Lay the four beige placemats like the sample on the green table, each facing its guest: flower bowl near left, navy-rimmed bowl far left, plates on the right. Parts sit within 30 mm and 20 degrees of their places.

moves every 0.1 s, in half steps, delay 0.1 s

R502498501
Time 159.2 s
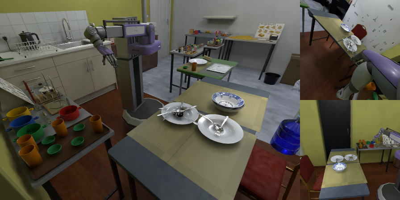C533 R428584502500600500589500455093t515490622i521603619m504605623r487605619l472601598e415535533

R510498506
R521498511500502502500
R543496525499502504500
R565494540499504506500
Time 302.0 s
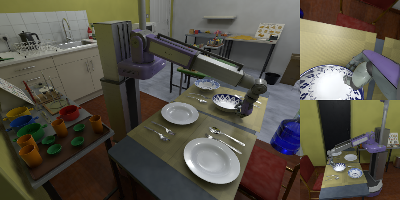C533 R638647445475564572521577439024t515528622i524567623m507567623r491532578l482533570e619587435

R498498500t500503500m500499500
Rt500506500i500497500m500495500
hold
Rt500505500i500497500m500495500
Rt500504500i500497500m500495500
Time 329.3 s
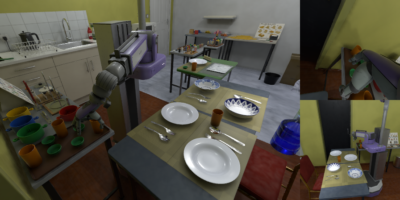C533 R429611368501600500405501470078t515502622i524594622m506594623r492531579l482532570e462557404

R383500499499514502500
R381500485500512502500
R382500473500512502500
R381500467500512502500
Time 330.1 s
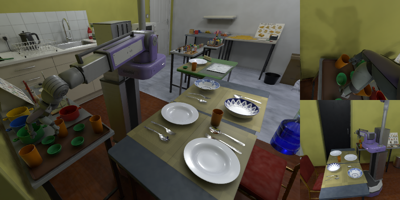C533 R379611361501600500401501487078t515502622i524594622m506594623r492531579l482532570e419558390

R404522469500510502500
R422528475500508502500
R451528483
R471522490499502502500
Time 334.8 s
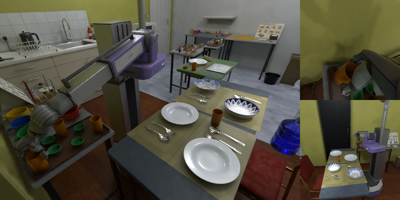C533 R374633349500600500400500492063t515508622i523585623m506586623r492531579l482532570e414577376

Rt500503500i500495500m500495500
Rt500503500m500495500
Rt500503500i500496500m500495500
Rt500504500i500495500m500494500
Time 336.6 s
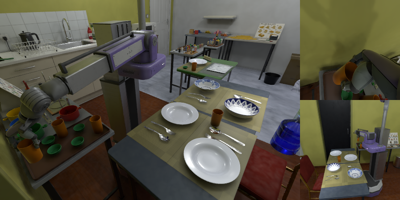C533 R374610349500600500400500492050t515513622i524578623m506578623r492528568l484530559e414556377

R502456501
R502478500r500500497l500501499
hold
hold
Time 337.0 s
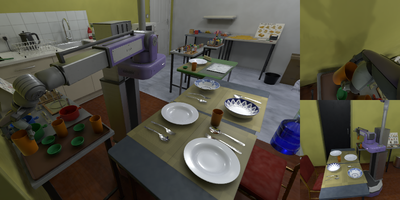C533 R374603349500600500400500492050t515513622i524578623m506578623r492528566l483531557e414551377

R502498501
Rr500501498
B499503500
B495512500
B489524500
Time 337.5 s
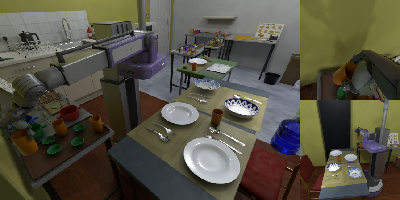C533 R374603350500600500400500492050t515513622i524578623m506578623r492529564l483531556e414551379

B483537500
R501496506 B479547500
B476554500
B475556500
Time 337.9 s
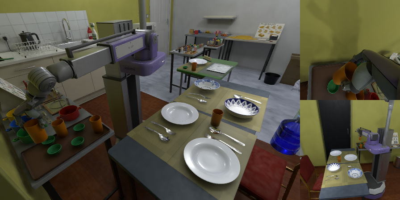C533 R375603368500600500400500492050t515513622i524578623m506578623r493529564l483531556e415551393

B475555500
B477550500
B480544500
B485534500
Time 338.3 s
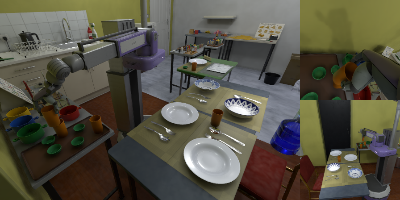C533 R377603395500600500400500492050t515513622i524578623m506578623r493529564l483531556e417551422

B491522500
hold
hold
hold
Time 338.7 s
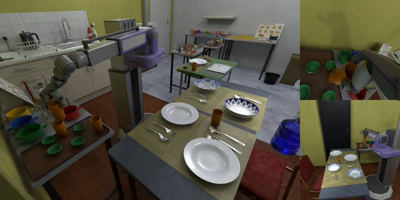C533 R377603400500600500400500492050t515513622i524578623m506578623r492529564l483531556e418551428

hold
hold
hold
hold
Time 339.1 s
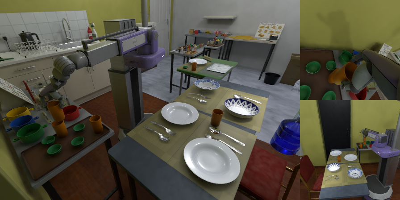C533 R377603400500600500400500492050t515513622i524578623m506578623r493529564l483531556e417551428

R514500499
R530502497
R556504493
R580504489
R601502484
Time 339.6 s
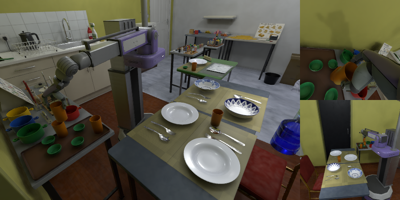C533 R382603399500600500400500492050t515513622i524578623m506578623r492529564l483531556e422552427

R617502482
R625500480
R625498480
R625498480
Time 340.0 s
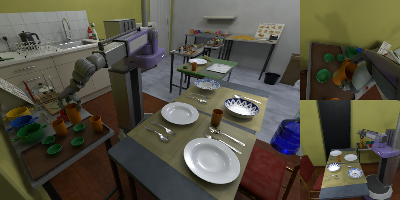C533 R406604395499600500400499492050t515513622i524578623m506578623r493529564l483531556e446553424

R625498480
R625498480
R623498481
R625498480
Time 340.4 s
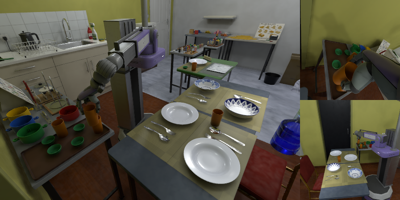C533 R427604391499600500400499492050t515513622i524578623m506578623r492529564l483531556e461553422

R623498481
R623498481
R621500481
R621508481
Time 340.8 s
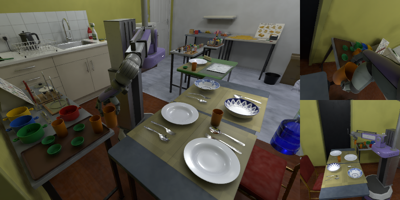C533 R455604387499600500400499493050t515513622i524578623m506578623r493529564l483531556e486553417

R619516482
R613530481
R609542482
R607554483
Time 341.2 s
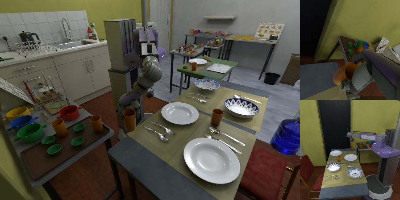C533 R478609383499600500400499492050t515513622i524578623m506578623r492529564l483531556e505558413

R607560485
R602562486
R595564486
R577564488
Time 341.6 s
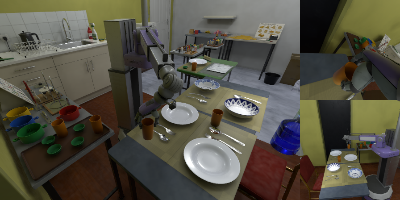C533 R498621379499600500400499493050t515513622i524578623m506578623r493529564l483531556e523568409

R557562490
R534554496
R516544498
R504528501
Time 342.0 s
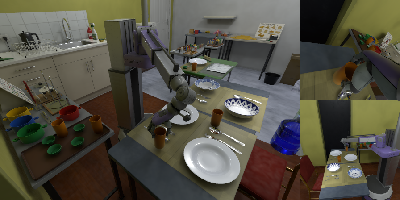C533 R509633377499600500400499492050t515513622i524578623m506578623r492529564l483531556e530578407

R500514502t501515497i499492499m500492498
Rt500505500i500497500m500497500r500500499
Rt500499500i500501500m500501500r500500501
Rr499500500
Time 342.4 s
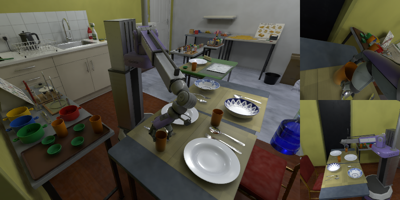C533 R509636377500600500400500492053t515511623i524579623m506580623r493529565l483531556e530580407

Ri500501500m500501500r500500499
Rt500499500i500501500m500501500r500500499
Rt500497500i500503500m500503500
Rt500493499i500508500m500507499r500500503l500499504
Rt500492500i500510500m500509500r499501506l500500504
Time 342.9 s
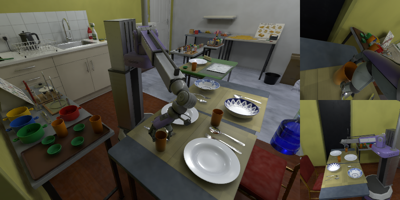C533 R509636377500600500400500492060t515508622i524583623m506584623r493529565l483531557e530580407

Rt500494500i500509500m500509500l499500507
Rt500498500m500505500
Rr500501503l500501508
Rr500501503
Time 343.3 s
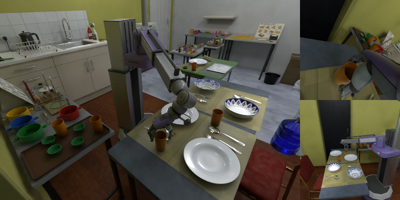C533 R509636377500600500400500492074t515503622i524591622m506592623r492530571l482531564e530580407

Rr500501503l500501506
Rr499501503
hold
Rr500500502
hold
Rr500500501
hold
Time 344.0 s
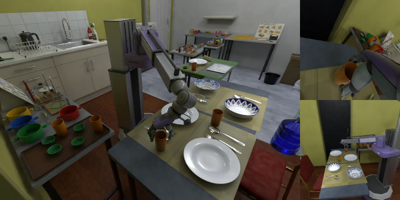C533 R509636377500600500400500492074t515503622i524591622m506592623r491532578l481532570e530580407

R498500500
R496500501
hold
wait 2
R500490502
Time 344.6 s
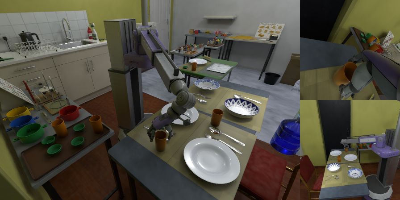C533 R508636377500600500400500492074t515503622i524591622m506592623r491532578l481532570e529580407

R500478502
R499460502
R494444501t500499500i499501500m500501500
R482432500
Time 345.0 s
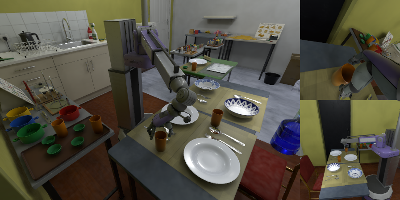C533 R508629377500600500400500492074t515503622i524592622m506592623r491532578l481532570e529574407

R464432503
R437444505i500501500
R415462506
R399480506
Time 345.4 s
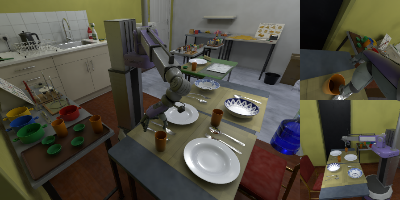C533 R497618378500600500400500492075t515502622i523593622m506593623r491532578l481532570e520565408

R386490507
R381498508
R377498509
R379500508
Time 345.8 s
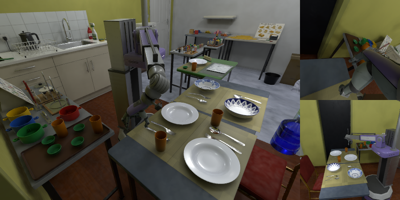C533 R477617379500600500400500492076t515502622i523593622m506593623r491532578l481532570e505564410

R381498508
R383498507
R383498507
R381498508
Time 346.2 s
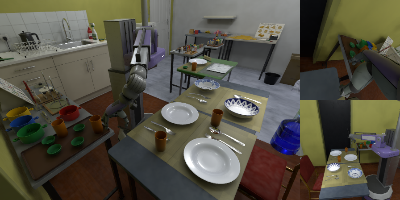C533 R454617381500600500400500492076t515502622i523593622m506593623r491532578l481532570e485564411

R380498506
R380498506
R383500507
R383500507
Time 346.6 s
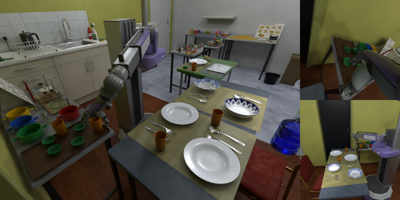C533 R430617382500600500400500492076t515502622i523593622m506593623r491532578l481532570e464564412

R386504507
R399520506
R415538506
R439552504
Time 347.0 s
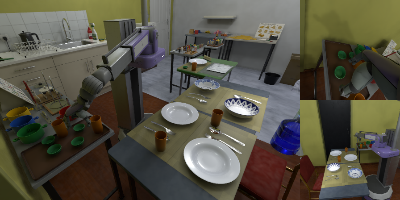C533 R406622383500600500400500492076t515502622i523593622m506593623r491532578l481532570e442567413

R462558503
R480550503
R490534502
R499516502
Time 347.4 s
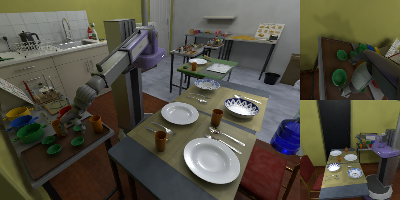C533 R400631384500600500400500492076t515502622i523593622m506593623r491532578l481532570e436576413

R500506502
hold
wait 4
R504498501
hold
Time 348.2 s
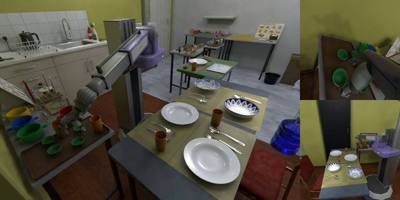C533 R400633384500600500400500492076t515502622i523593622m506593623r491532578l481532570e436577413

hold
hold
R502506501
R502516501
R504534501
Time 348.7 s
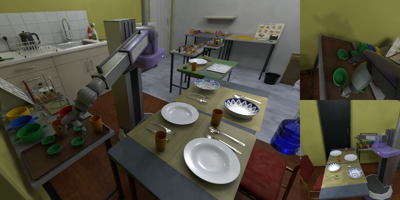C533 R400633384500600500400500492076t515502622i523593622m506593623r491532578l481532570e437578413

R504548501
R507554502
R505548503
R504534501
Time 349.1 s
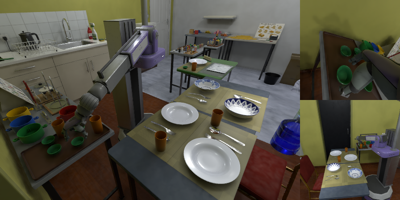C533 R401641384500600500400500492076t515502622i523593622m506593623r491532578l481532570e437585413

R502520501
hold
R500502502
hold
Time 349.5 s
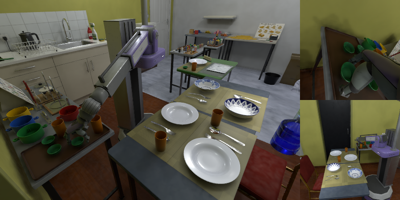C533 R401647384500600500400500492076t515502622i523593622m506593623r491532578l481532570e437589413

Rt500504500i500497501m500497500
Rt500505500i500495501m500495500
Rt500505500i500495501
Ri500496500m500495500
Rt500502500m500495500
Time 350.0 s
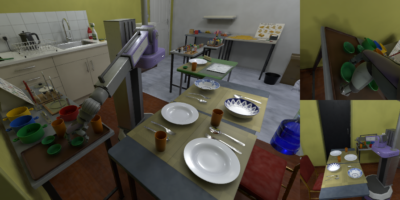C533 R401647384500600500400500492065t515507622i523587623m506588623r491532578l481532570e437590413

Rt500502500i500497500m500495500
Rt500503500i500495500m500495500
Rt499503500i500494500m500495500
Rt499503500m500495500
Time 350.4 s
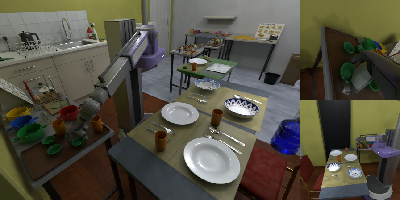C533 R401647384500600500400500492056t515510622i523582623m506581623r491532578l481532570e437590413

Rt500503500i500495500m500495500
Rt500499500i500499500m500495500
Rt500501500i500499500m500499500
Rt500508499i500497500m500498499r500499499l501500499
Rt501515498i500494500m500495499r500499496l502500497
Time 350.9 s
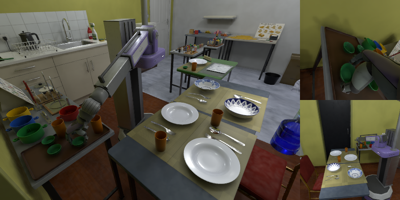C533 R401647384500600500400500492053t515511622i524580623m506578623r491531578l481532570e437590413

Rt501516497i499492499m500492498l502499496
Rt501514498i499491500r500499496l502499496
R502494501t501515498i499490500m500490498r500499496l502499496
R502488501r500499496l501500496
